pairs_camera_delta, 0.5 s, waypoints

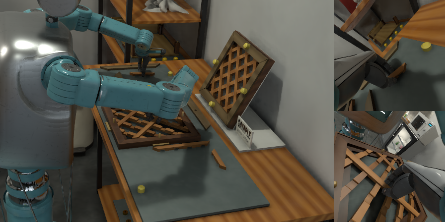R -46 31 1858, -7 87 49, -90 -27 34, 11, tips 15 33 124, 21 59 125, 4 59 125. L -109 -176 2252, -8 87 48, 13 49 -86, 13, tips 15 -31 125, 21 -59 126, 4 -60 125. Base. Camera 965, 8 -87 -48

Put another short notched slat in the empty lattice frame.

R: position x=-1 y=+5 z=+3 rotation rx=+0.0 ry=+0.1 rz=-0.1 grip=+2 thumb thumb_x=+0 thumb_y=-1 thumb_z=+0 index index_x=+0 index_y=+1 index_z=+0 middle middle_x=+0 middle_y=+1 middle_z=+0 | L: position x=+0 y=+0 z=+0 grip=-13 thumb thumb_x=+1 thumb_y=-14 thumb_z=-5 index index_x=-1 index_y=+8 index_z=-3 middle middle_x=+1 middle_y=+3 middle_z=-2 | base forward=+0 left=+0 turn_left=+0.0
